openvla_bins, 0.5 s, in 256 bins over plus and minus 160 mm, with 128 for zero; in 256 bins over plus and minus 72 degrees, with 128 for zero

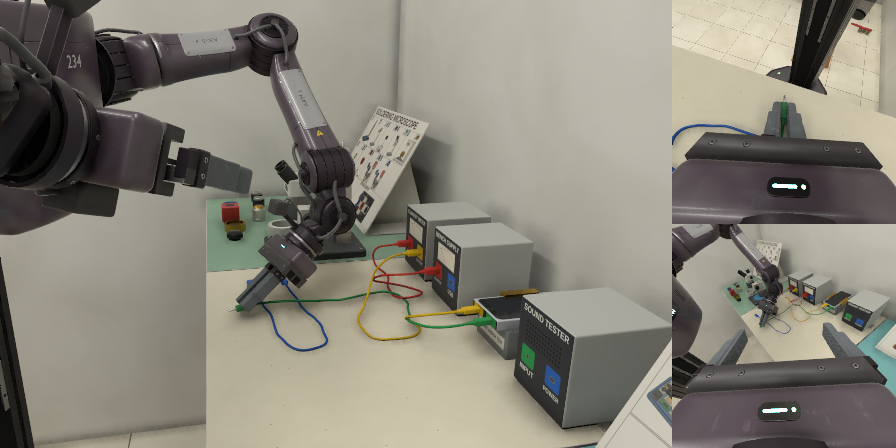R -133 -46 471, 32 6 94, 93 18 -33, 110. L -149 129 951, -69 71 -17, -47 -26 84, 9. Base. Camera 433, 0 -96 -30

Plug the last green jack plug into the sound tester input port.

128 128 128 128 128 128 255 167 103 87 128 88 115 0 128 128 128
